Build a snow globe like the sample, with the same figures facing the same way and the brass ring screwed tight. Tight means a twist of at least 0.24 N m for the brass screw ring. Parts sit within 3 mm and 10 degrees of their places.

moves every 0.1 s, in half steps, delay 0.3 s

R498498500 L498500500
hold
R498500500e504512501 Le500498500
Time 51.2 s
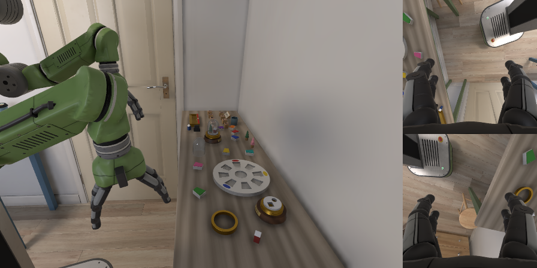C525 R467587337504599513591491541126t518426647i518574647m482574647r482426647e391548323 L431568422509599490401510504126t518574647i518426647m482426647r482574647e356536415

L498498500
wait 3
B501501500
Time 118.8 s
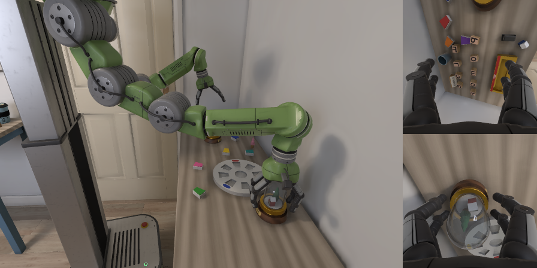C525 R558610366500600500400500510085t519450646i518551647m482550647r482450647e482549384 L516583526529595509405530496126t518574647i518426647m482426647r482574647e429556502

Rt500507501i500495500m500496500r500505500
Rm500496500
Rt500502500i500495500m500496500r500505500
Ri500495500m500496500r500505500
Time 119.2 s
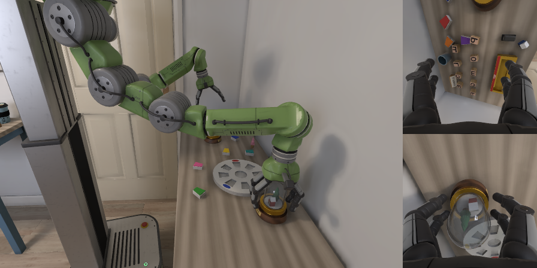C525 R558610366500600500400500509080t519453647i518549647m482549647r482452647e482549384 L516583526529595509405530496126t518574647i518426647m482426647r482574647e429556502

Ri500495500m500495500r500505500
Rt500502500i500495500m500495500r500505500
Rt500504500i500495500m500495500r500505500
Rt500504500i500495500m500495500r500505500
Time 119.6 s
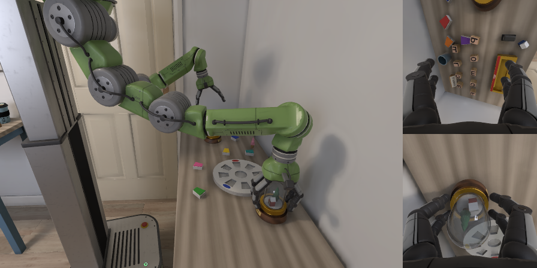C525 R558610366500600500400500509072t519456647i518544647m482545647r482457647e482549384 L516583526529595509405530496126t518574647i518426647m482426647r482574647e429556502

Rt500505500i500495500m500495500r500500499
Rt500505500i500499500m500495500r500499500
Rt500505500m500495500
Rt500507499i500489498m500490498r500512499
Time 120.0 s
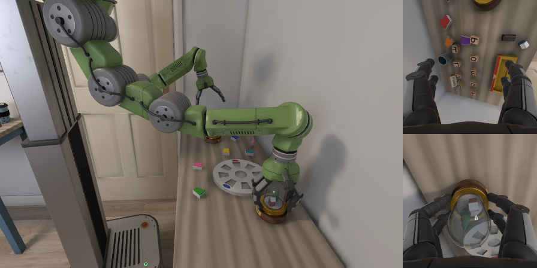C525 R558610366500600500400500509063t519460647i518539647m482539647r482460646e482549384 L516583526529595509405530496126t518574647i518426647m482426647r482574647e429556502

Rt500520495i500469492m500471492r500531493
Rt500533489i500454482m500455482r500547483
Rt499536488i500451479m500452479r500549480
R496498499
R496510499t499534489
R496522499500502500500
R496526501500516500500r500547481
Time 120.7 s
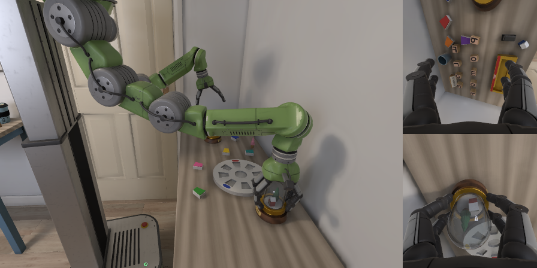C525 R558610366500600500400500509057t519463646i518537646m482536646r482463646e482549384 L516584526529595509405530496126t518574647i518426647m482426647r482574647e429556502

R496528499500536500500
R496528499502566502500
R496528499502592502500
R496528499502606502500
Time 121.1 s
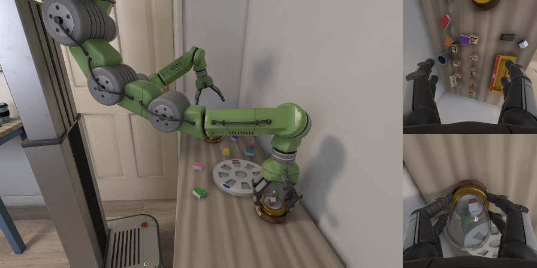C525 R558611366501600500401501514057t519463646i518536646m482536646r482463646e483549384 L515583526530595509405530495126t518574647i518426647m482426647r482574647e429556502

R496528499500608502500
R496528499500608502500
R494528499502610502500
R494528499502610502500
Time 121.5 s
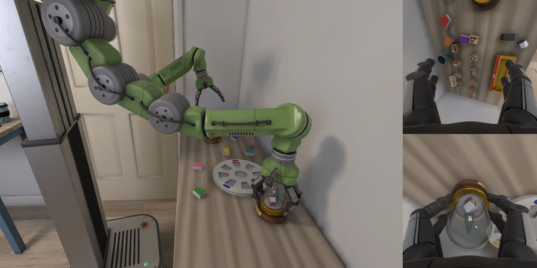C525 R558611366501600500433500574057t519464646i518536646m482536646r482463646e483551384 L515583526530595509405530495126t518574647i518426647m482426647r482574647e430556502

R494528499502608502500
R494528501500608502500
R494528501502608502500
R494528501502610502500
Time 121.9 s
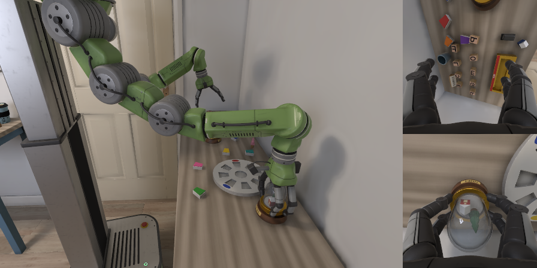C525 R558611366501600500496500600057t519463646i518536646m482536646r482463646e483552384 L515583526530595509405530495126t518574647i518426647m482426647r482574647e430556502

R494528501502606502500
R494528501502586502500
R494528501502564502500
R494528501502554502500
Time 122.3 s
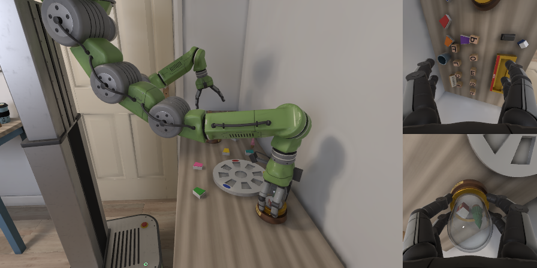C525 R558611366501600499575500566057t519463646i518536645m482535646r482463646e483553384 L515583526530595509405530495126t518574647i518426647m482426647r482574647e430556502

R494528501502552502500
R494528501502552500500
R494528501502552500500
R494528501502552502500
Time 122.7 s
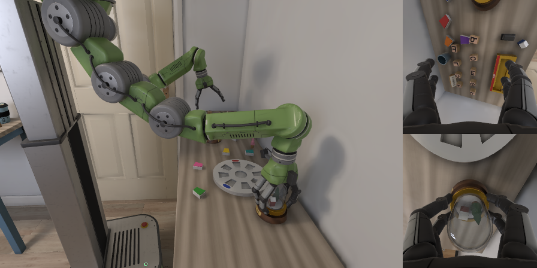C525 R558611366501600499596499529057t519463646i518536646m482535646r482463646e483553384 L515583526530595509405530495126t518574647i518426647m482426647r482574647e430556502

R494528501502552502500
R493528503502552502500
R493528503502550502500
R493528503502538500500
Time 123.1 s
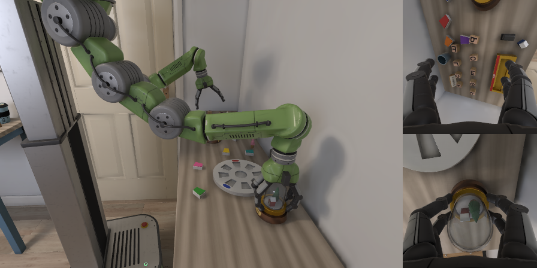C525 R558611366501600500600499492057t519463646i518536646m482535646r482463646e483554384 L515583526530595509405530495126t518574647i518426647m482426647r482574647e430556502

R502502498500488500500
hold
hold
Ri500453481m500454481
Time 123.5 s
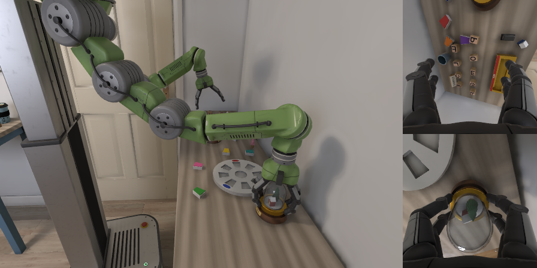C525 R558611366501600500592499462057t519463646i518536646m482536646r482463646e483554384 L515583526530595509405530495126t518574647i518426647m482426647r482574647e430556502

R496504499500500500500
R498502500t499521495i500469492m500470492r500531492
Rt500504500i500494500m500494500r500506500
R498500500t500499500i500501500m500501500r500499500
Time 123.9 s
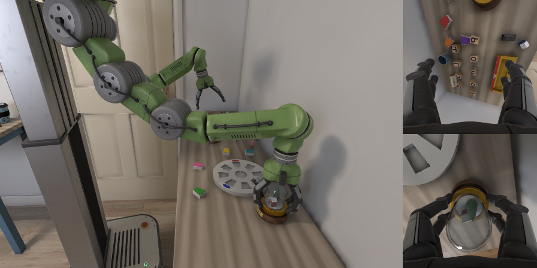C525 R559611366501600500596499471057t520463646i518536646m482535646r482463646e483554384 L516583526530595509405530495126t518574647i518426647m482426647r482574647e430556502

Rt500499500i500501500m500501500r500499500
Rt500499500i500502500m500502500r500499500
R496500501t500499500i500502500m500502500r500499500
R496492501t499494500i500508500m500508500r500494500
R498476502t499486500i500515500m500516500r500488500
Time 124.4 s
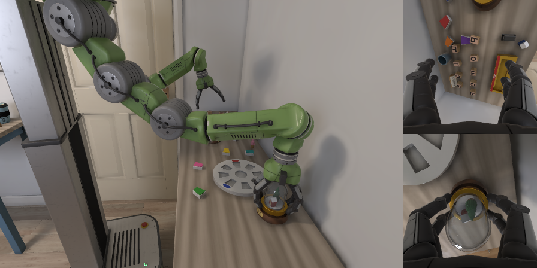C525 R559611366500600500596500471062t520460646i518538646m482537646r482460646e483554384 L516583526529595509405530495126t518574647i518426647m482426647r482574647e429556502

R498454500t499488500i500515500m500515500r500488500
R498434502i500509500m500509500r500492500
R496424501i500502500
R496418501
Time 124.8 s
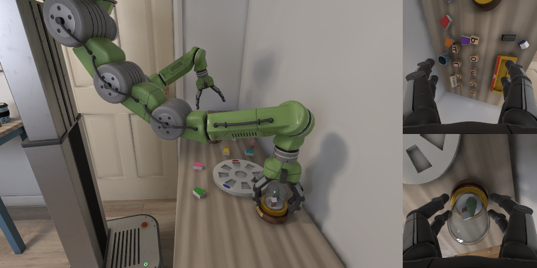C525 R559607366500600500596500471086t519449647i518551646m482551646r482450647e484553384 L516583526529595509405530496126t518574647i518426647m482426647r482574647e429556502

R486420496500502498500
R463430488497504491500
R438448480494508485500
R417466475493512481500
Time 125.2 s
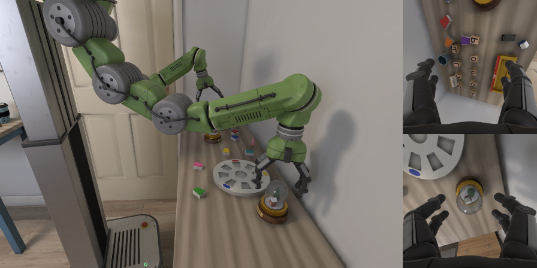C525 R558590365502600500596498471090t519447646i518553646m482553646r482447647e484549383 L516583526529595509405530496126t518574647i518426647m482426647r482574647e429556502

R407476471493512479500
R409482472493512479500
R425486476495510481500
R444492483496508487500
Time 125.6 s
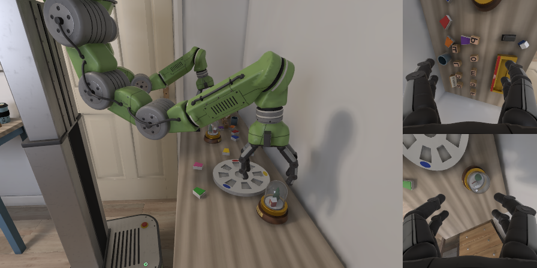C525 R545582361514599495593486465090t519447646i518553646m482553646r482447647e473554384 L516583526529595509405530496126t518574647i518426647m482426647r482574647e429556502

R463496488497506493500
R483500495
R494500499500500500500
hold
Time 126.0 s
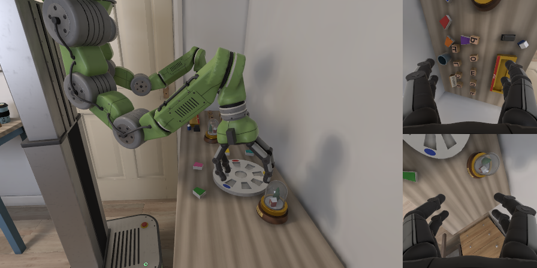C525 R531579357526596490587472460090t519447646i518553646m482553646r482447647e457562386 L515583526529595509405530495126t518574647i518426647m482426647r482574647e429556502

R496500499
hold
hold
hold
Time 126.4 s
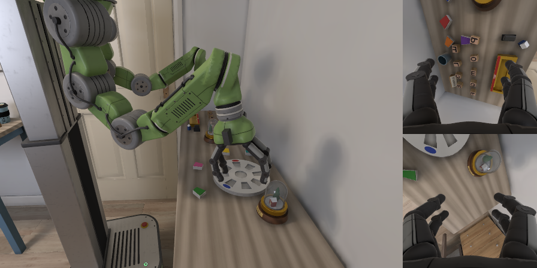C525 R530579356526596490587472460090t519447646i518553646m482553646r482447647e455563386 L516583526529595509405530496126t518574647i518426647m482426647r482574647e429556502

hold
hold
hold
hold
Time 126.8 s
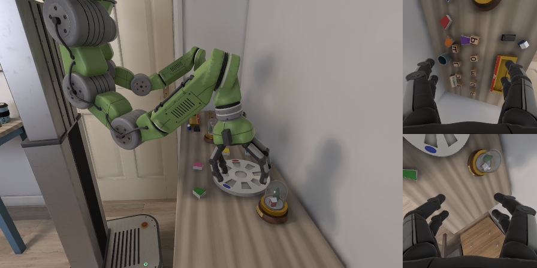C525 R530579356526596490587472460090t519447646i518553646m482553646r482447647e455563386 L516583526530595509405530496126t518574647i518426647m482426647r482574647e429556502

hold
hold
hold
hold
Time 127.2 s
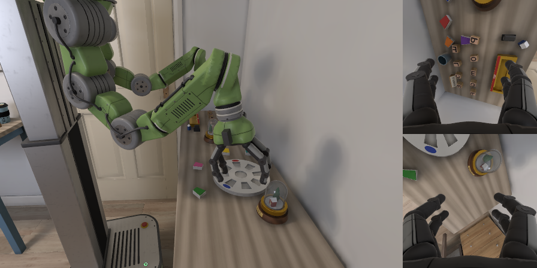C525 R530579356526596490587472460090t519447646i518553646m482553646r482447647e455563386 L516583526529595509405530496126t518574647i518426647m482426647r482574647e429556502

done
